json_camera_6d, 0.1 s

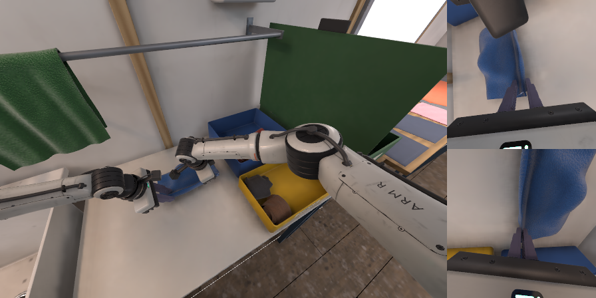R -52 114 652, 18 43 89, -45 -76 46, 5. L -213 182 587, 24 39 89, 45 76 -46, 24. Base. Head 0 45. Camera 1357, 0 -71 -71
{"right": {"position": [-0.052, 0.114, 0.652], "rotation": [-0.872, 0.486, -0.052, -0.453, -0.762, 0.463], "gripper": 0.005}, "left": {"position": [-0.213, 0.182, 0.587], "rotation": [0.858, -0.513, -0.007, 0.453, 0.764, -0.460], "gripper": 0.024}, "base": [0.000, 0.000, 0.000], "head": [0.000, 0.787]}

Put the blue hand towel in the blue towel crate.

{"right": {"position": [-0.052, 0.115, 0.652], "rotation": [-0.872, 0.487, -0.053, -0.453, -0.760, 0.466], "gripper": 0.000}, "left": {"position": [-0.212, 0.184, 0.580], "rotation": [0.858, -0.514, -0.006, 0.453, 0.762, -0.463], "gripper": 0.040}, "base": [0.000, 0.000, 0.000], "head": [0.002, 0.787]}
